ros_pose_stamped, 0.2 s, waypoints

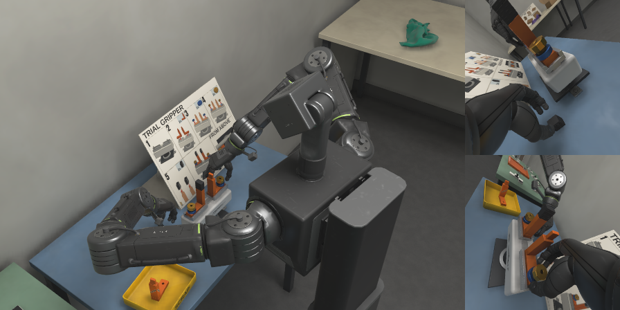R 437 -58 902, 0 -1 -100, 50 87 -1, 32, tips 12 17 105, 20 61 105, 5 61 105, -8 34 53, -18 33 48. L 480 139 813, 0 0 -100, -17 98 0, 27, tips 12 -20 104, 20 -59 106, 5 -59 105, -8 -34 55, -18 -33 50. Base. Camera -456 753 2035, 55 -53 -65, -70 -71 -1
right_pose: {position: {x: 0.4370, y: -0.0583, z: 0.9022}, orientation: {x: 0.256, y: 0.967, z: -0.004, w: 0.000}}
right_gripper: {position: 0.0316}
right_thumb: {thumb_x: 0.0122, thumb_y: 0.0171, thumb_z: 0.1046}
right_index: {index_x: 0.0200, index_y: 0.0613, index_z: 0.1054}
right_middle: {middle_x: 0.0048, middle_y: 0.0613, middle_z: 0.1053}
right_ring: {ring_x: -0.0080, ring_y: 0.0337, ring_z: 0.0526}
right_little: {little_x: -0.0176, little_y: 0.0327, little_z: 0.0484}
left_pose: {position: {x: 0.4798, y: 0.1392, z: 0.8133}, orientation: {x: -0.087, y: 0.996, z: -0.001, w: 0.002}}
left_gripper: {position: 0.0266}
left_thumb: {thumb_x: 0.0121, thumb_y: -0.0198, thumb_z: 0.1045}
left_index: {index_x: 0.0204, index_y: -0.0588, index_z: 0.1057}
left_middle: {middle_x: 0.0052, middle_y: -0.0592, middle_z: 0.1053}
left_ring: {ring_x: -0.0083, ring_y: -0.0339, ring_z: 0.0553}
left_little: {little_x: -0.0180, little_y: -0.0329, little_z: 0.0504}
base: {forward: 0.0000, left: 0.0000, turn_left: 0.000}

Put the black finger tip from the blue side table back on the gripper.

right_pose: {position: {x: 0.4378, y: -0.0585, z: 0.9026}, orientation: {x: 0.252, y: 0.968, z: -0.002, w: -0.001}}
right_gripper: {position: 0.0318}
right_thumb: {thumb_x: 0.0122, thumb_y: 0.0172, thumb_z: 0.1046}
right_index: {index_x: 0.0201, index_y: 0.0605, index_z: 0.1054}
right_middle: {middle_x: 0.0048, middle_y: 0.0607, middle_z: 0.1053}
right_ring: {ring_x: -0.0080, ring_y: 0.0338, ring_z: 0.0534}
right_little: {little_x: -0.0174, little_y: 0.0328, little_z: 0.0489}
left_pose: {position: {x: 0.4798, y: 0.1394, z: 0.8133}, orientation: {x: -0.087, y: 0.996, z: -0.001, w: 0.002}}
left_gripper: {position: 0.0267}
left_thumb: {thumb_x: 0.0122, thumb_y: -0.0197, thumb_z: 0.1045}
left_index: {index_x: 0.0204, index_y: -0.0587, index_z: 0.1058}
left_middle: {middle_x: 0.0052, middle_y: -0.0593, middle_z: 0.1053}
left_ring: {ring_x: -0.0083, ring_y: -0.0339, ring_z: 0.0551}
left_little: {little_x: -0.0178, little_y: -0.0329, little_z: 0.0505}
base: {forward: 0.0000, left: -0.0001, turn_left: 0.000}
